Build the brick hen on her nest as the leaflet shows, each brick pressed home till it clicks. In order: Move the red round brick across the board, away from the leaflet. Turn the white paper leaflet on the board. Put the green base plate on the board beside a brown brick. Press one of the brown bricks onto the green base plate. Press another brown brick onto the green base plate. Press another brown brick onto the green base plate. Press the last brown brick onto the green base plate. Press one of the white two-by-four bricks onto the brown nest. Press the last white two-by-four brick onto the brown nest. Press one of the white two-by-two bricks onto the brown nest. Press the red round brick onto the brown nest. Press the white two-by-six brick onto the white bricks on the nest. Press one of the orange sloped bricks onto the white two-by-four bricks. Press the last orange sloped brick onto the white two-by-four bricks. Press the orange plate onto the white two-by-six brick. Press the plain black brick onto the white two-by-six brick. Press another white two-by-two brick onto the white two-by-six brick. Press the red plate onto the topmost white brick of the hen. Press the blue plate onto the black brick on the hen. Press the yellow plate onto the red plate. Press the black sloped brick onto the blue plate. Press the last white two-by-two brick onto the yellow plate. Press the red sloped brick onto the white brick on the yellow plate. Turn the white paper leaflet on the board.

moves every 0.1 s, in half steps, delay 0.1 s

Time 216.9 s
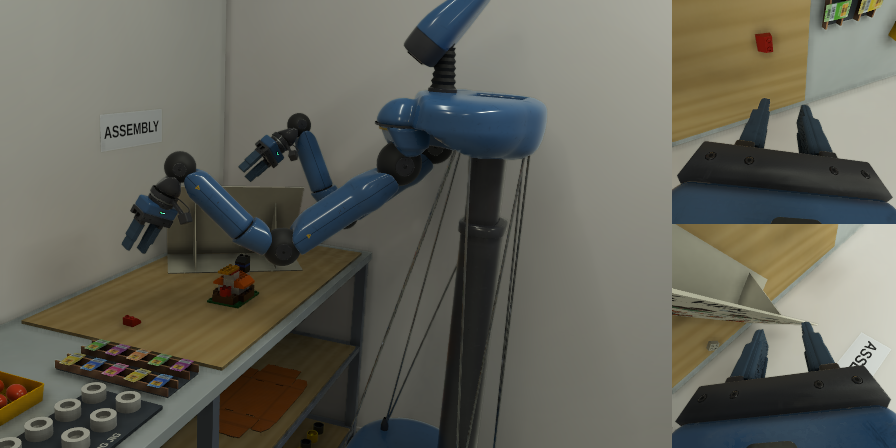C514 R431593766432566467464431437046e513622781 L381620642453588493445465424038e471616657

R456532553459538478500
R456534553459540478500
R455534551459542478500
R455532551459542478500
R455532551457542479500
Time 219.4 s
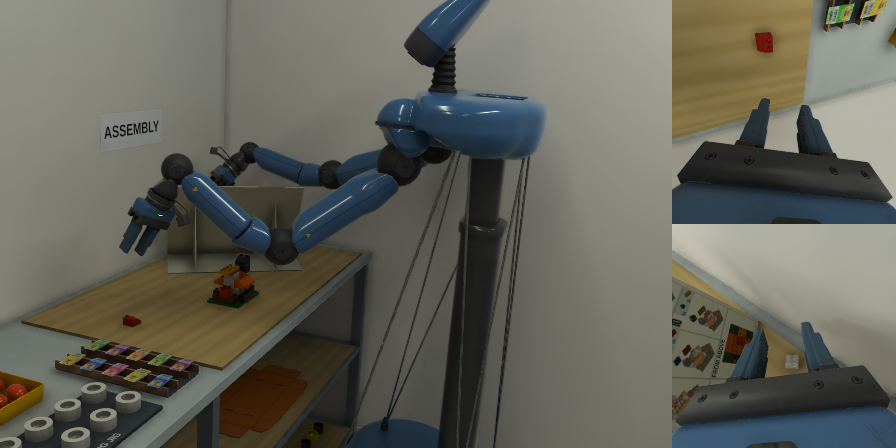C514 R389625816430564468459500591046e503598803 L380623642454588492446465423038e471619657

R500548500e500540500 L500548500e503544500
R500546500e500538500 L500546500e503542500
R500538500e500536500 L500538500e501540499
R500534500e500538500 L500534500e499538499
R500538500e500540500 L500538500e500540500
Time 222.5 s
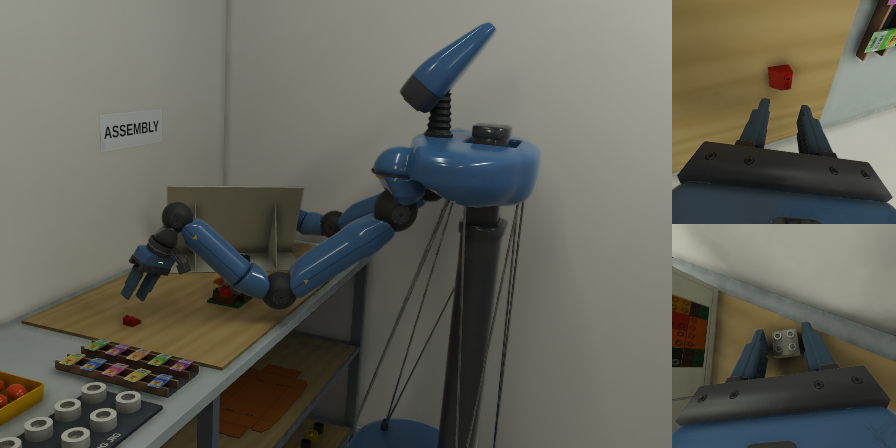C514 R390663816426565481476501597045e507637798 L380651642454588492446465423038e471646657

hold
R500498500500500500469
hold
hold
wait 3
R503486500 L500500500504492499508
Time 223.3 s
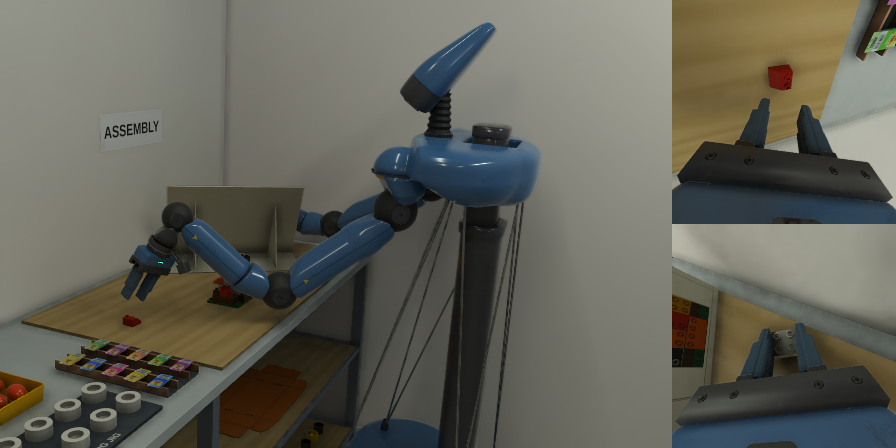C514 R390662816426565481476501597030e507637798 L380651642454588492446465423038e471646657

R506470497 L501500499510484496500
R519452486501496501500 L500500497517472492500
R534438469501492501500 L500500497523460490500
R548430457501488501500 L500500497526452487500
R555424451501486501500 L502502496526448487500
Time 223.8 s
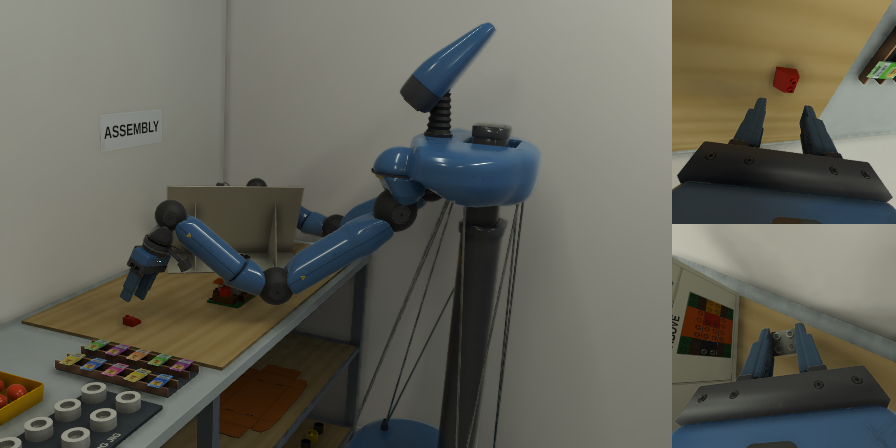C514 R398647809426564478470499595030e509641797 L380651641464593496476486404046e467641656

R560424447503486503500 L502502496525446486500
R561426445504486502500 L500502497524446484500
R560426444505488503500 L501502499521446484500
R558426442505488506500 L501504499518446484500
R558424442505488509500 L500502497517446483500
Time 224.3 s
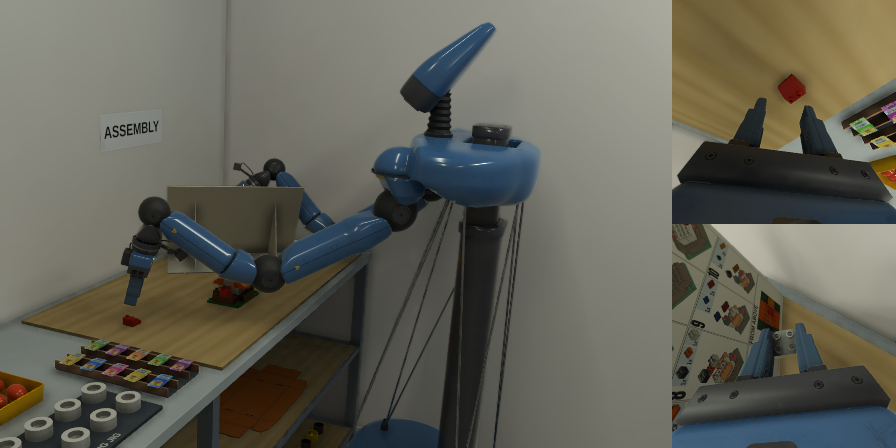C514 R415626793426562472460492591030e512646793 L380652641480598501527506404046e463632654

R557420444505490509500 L500502497517444483500
R554420446505490509500 L500502497514444482500
R554420446505490512500 L502504496511444482500
R553418445506492513500 L502504496508444482500
R551418443508494515500 L500506497508446482500
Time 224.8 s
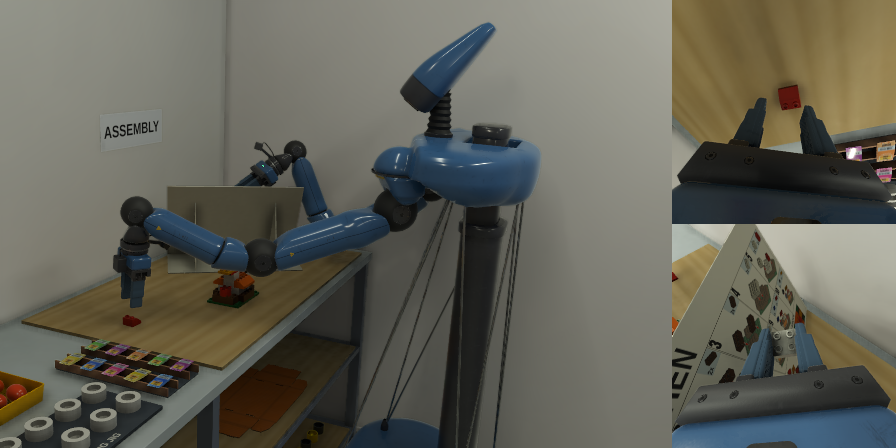C514 R430604779422555470454482587030e509645789 L381654640496600505574507433046e458621652

R549422438506496516500 L500506497505454485500
R548430430506496516500 L501506499504462486500
R544450418506496516500 L500508500502474490500
R538476407506496513500 L500508500502486496500
R527508401507494505500 L501504499501494499500
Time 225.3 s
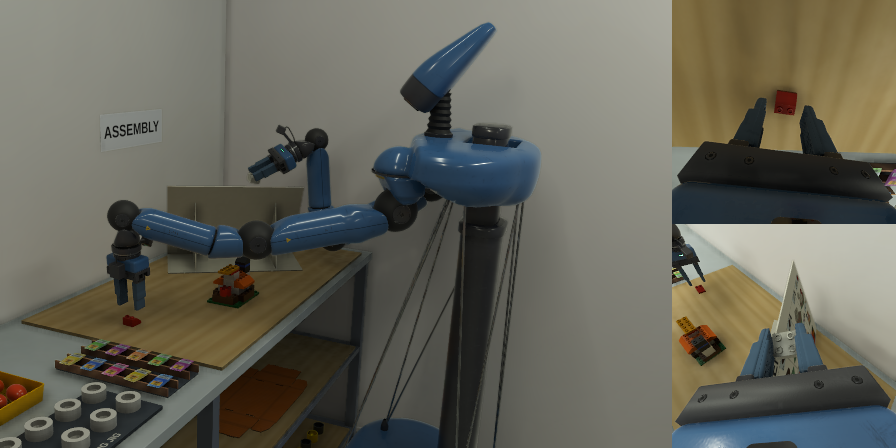C514 R442591757416546470454471584030e505643776 L381656640504600508589500455046e456611651

R514532402506490497500 L500500497500498500500
R500548404503488489500
R490556407502484482500
R484558410501480477500
R482560411500478476500
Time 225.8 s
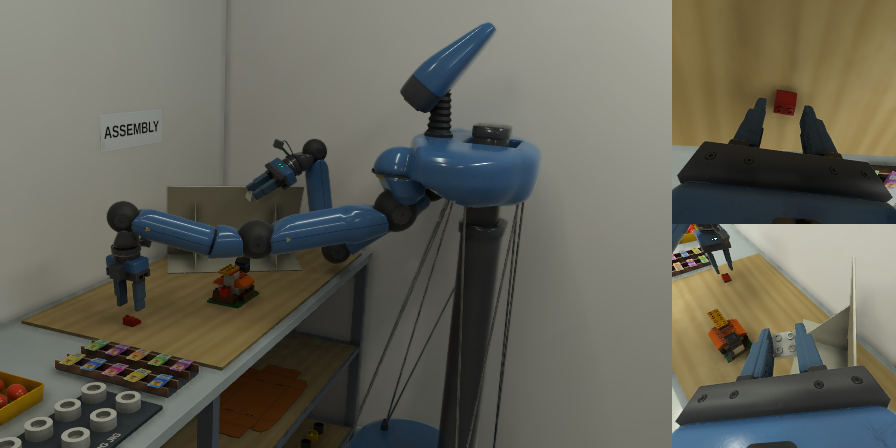C514 R441604733427557462441475576030e509647759 L381656640504600508589500455046e456611651

R484560410497476476500
R485558411496474477500
R485556411495470480500
R487556410494468484500
R488552409492468488500
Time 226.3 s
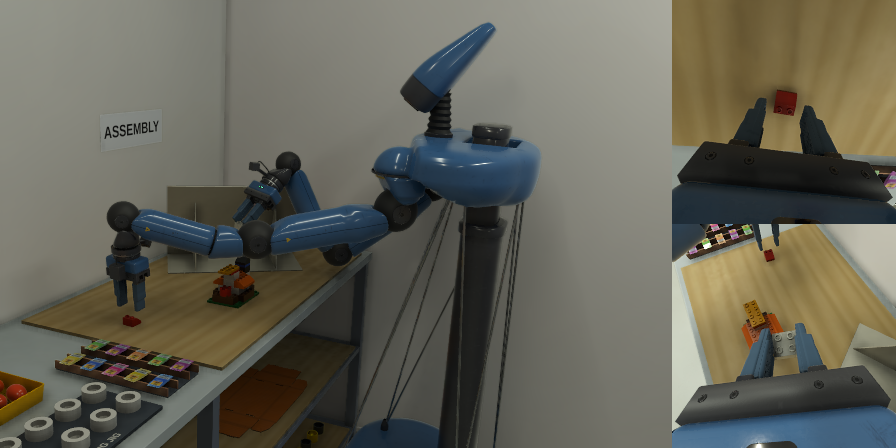C514 R437621708453568444419491558030e510646752 L381656640504600508589500455046e456611651

R489550410491468492500
R492542419490472495500
R494534433490476495500
R496522453493484498500
R497514473494490500500
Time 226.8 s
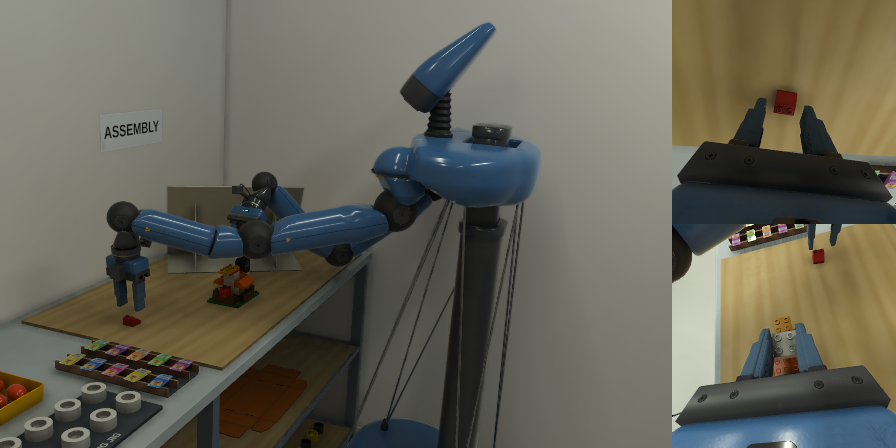C514 R435632686472565429407500536030e510644747 L381656639504600508589500455046e456611651

R499506490
hold
hold
hold
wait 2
R501508501
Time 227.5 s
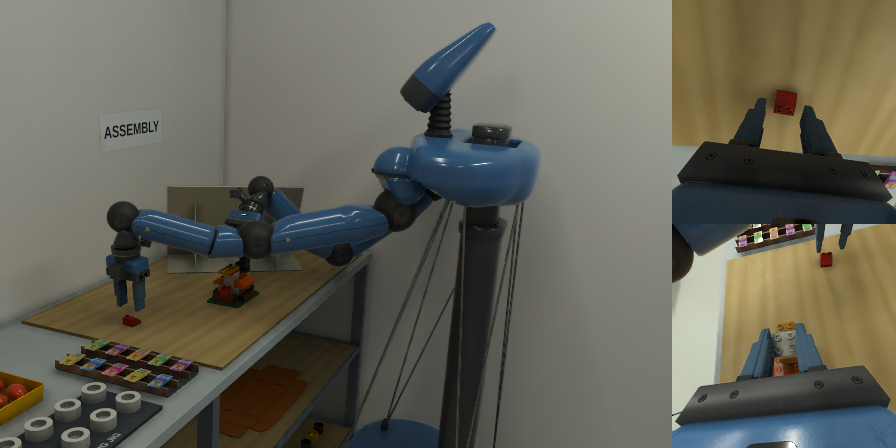C514 R434633686473564428406500535030e510644747 L381656640504600508589500455046e456611651

R501518501
R500516503
R500508503
R500504500
R501504499
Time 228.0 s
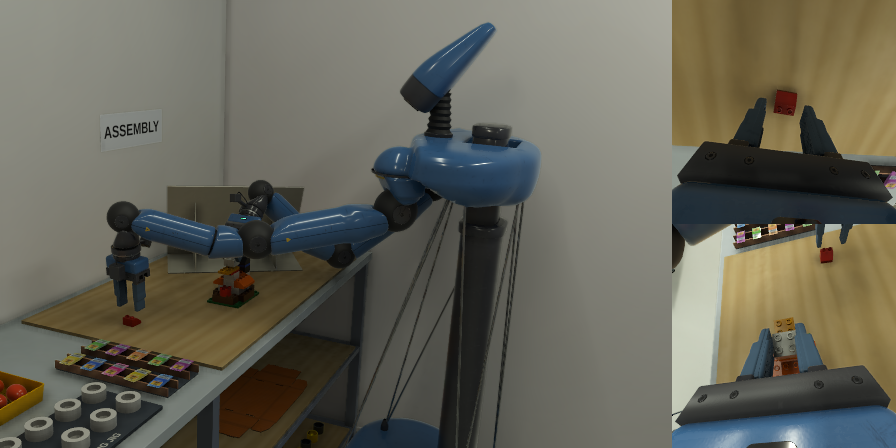C514 R434636686473564428406500535030e511646748 L381656640504600508589500455046e456611651

R501508499501500499500
R501512501 L501500501
R500516503504500499500
R500522503504500496500
R499520501504500496500
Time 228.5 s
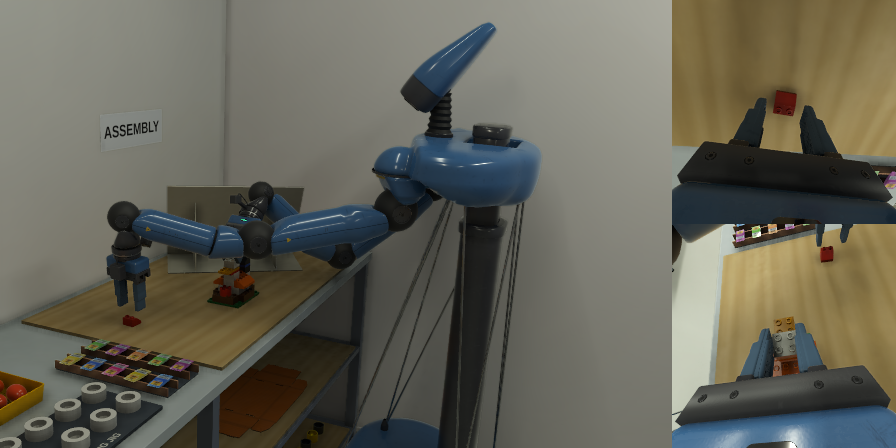C514 R435637686473565429406500535030e511646748 L381656640504600508589501455046e456612651

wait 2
R499522501
R499526501506500495500
hold
R499528501
hold
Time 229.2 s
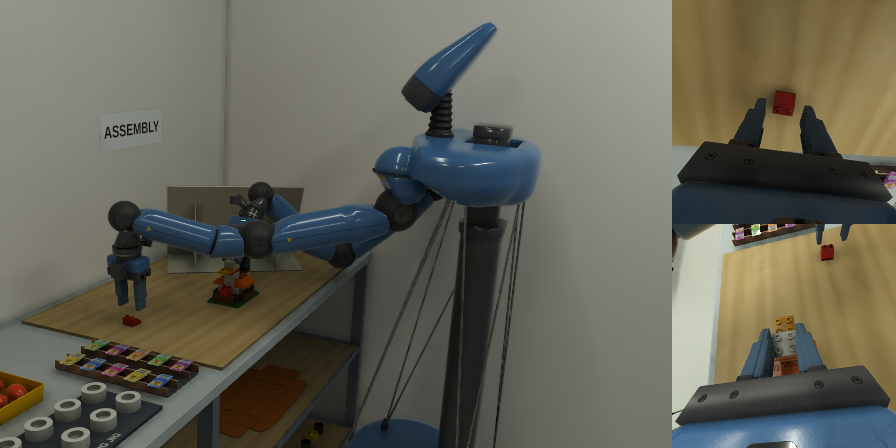C514 R435637686473565429406500535030e511646748 L381656640503600508589501455046e456612651

hold
R499532501
R497536503
R497536503509500495500
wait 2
R499518501503500497500 L497516497
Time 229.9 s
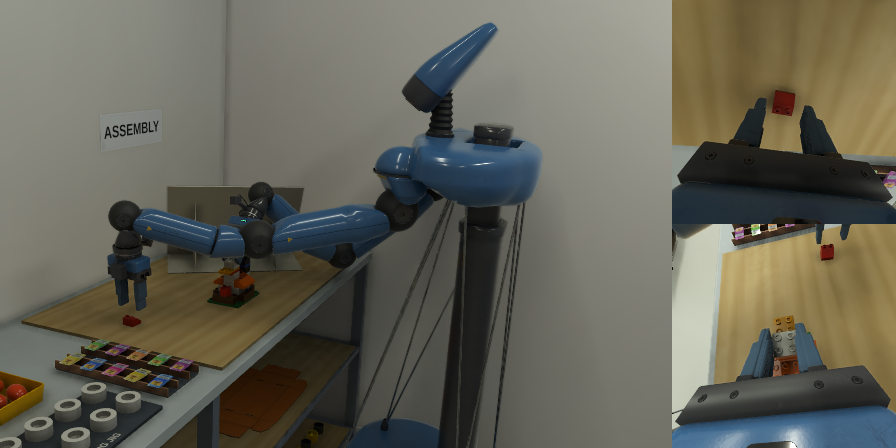C514 R435637686473565429406500535030e511646748 L381655640503600508589501455046e456612651

R500504500501500499510 L499528496499500499500
R499500499500500500507 L497536497
L500536500
L503528500
R503500500 L503518500
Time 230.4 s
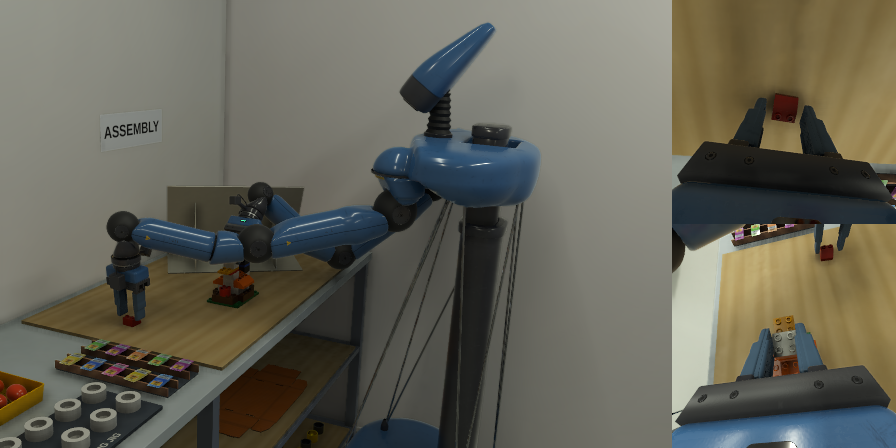C514 R434638686473565429406500535034e511647748 L381664639504600508589500455046e456615651

L500508500
hold
hold
L500500500500500500460
L500500500500500500460
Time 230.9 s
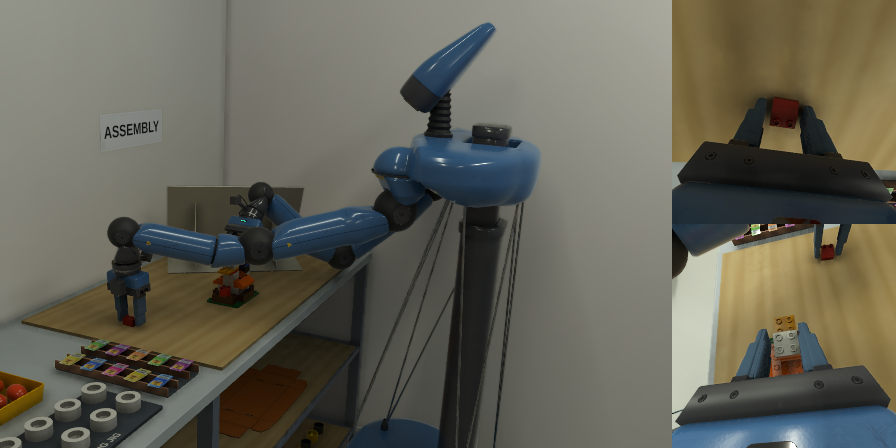C514 R435638686473565429406500535037e512647748 L381665639504600508589500455046e456615651

L500498500500500500460
hold
hold
L501500501500500500469
hold
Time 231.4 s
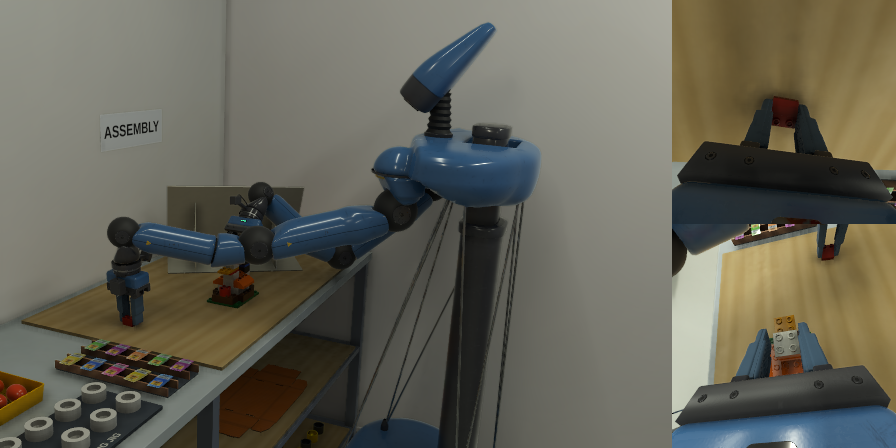C514 R435638686473565429406500535037e512647748 L381665639504600508589500455031e456615651

hold
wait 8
R500498500 L501498499
R500492500e499492499 L501494499e503500500
R500486500e500484500 L500486500e503492500
R500478500e500478500 L501478501e500480500
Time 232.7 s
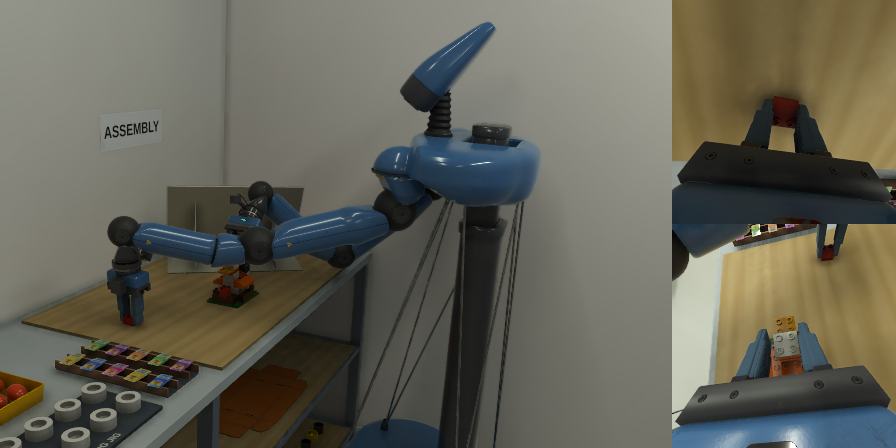C514 R434635686473565429406500535037e511645748 L381663639504600508589500455031e457614651

R503472500e500472500 L501472501e500474500
R503466500e500466500 L500466500e500468500
R500460500e499460499 L500460500e500464500
R500454500e497456500 L500452500e500462500
R500454500e497456500 L500452500e500460500
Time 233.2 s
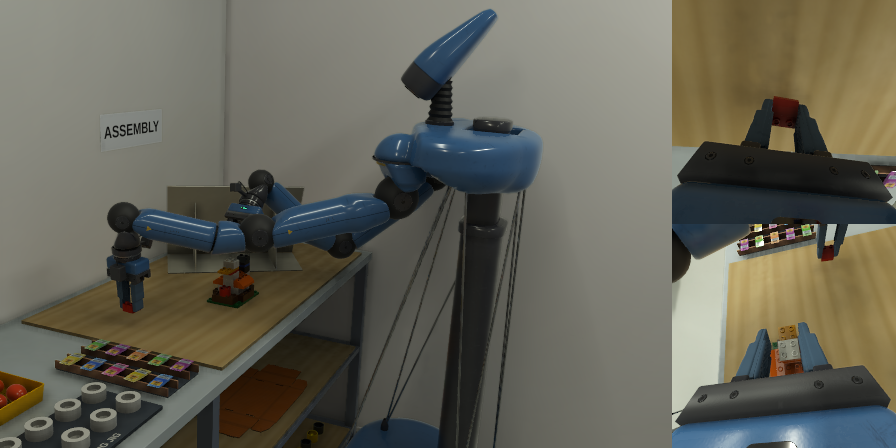C514 R434624686473565429406500535037e511635748 L381652639504600508589500455031e457605651

R501458501e500460500 L500458500e500462500
R501462501e500462500 L503464500e500464500
R500460500e500460500 L500460500e500462500
R500462500e500460500 L500462500e500462500
R501462499e500462500 L500462500e500464500
